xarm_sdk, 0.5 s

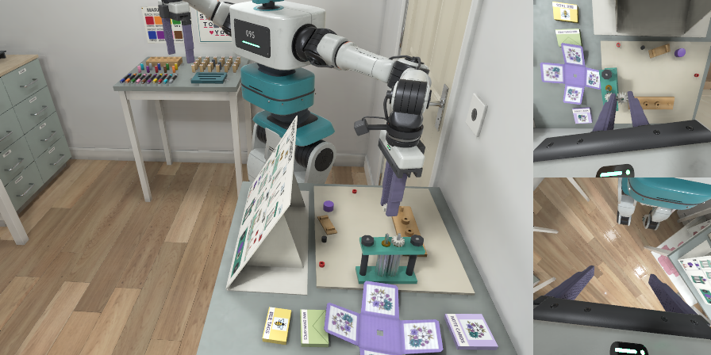R 354 -117 1167, 0 0 -100, 0 100 0, 128. L 289 716 992, 0 -2 -100, -55 -83 2, 27. Base. Camera 925 1124 1539, -49 -68 -55, -80 61 -3
right.set_servo_cartesian([354.3, -116.9, 1166.7, 179.8, 0.1, -180.0])
right.set_gripper_position(850)
left.set_servo_cartesian([288.5, 716.1, 992.4, 179.0, -0.3, -33.4])
left.set_gripper_position(177)
base.move(0.0, 0.0, 0.0)

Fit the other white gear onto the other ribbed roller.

right.set_servo_cartesian([354.2, -116.9, 1166.7, 179.9, 0.0, -180.0])
left.set_servo_cartesian([316.8, 742.6, 1009.5, 179.8, 0.0, -38.0])
left.set_gripper_position(144)
base.move(0.1, 0.0, 0.0)
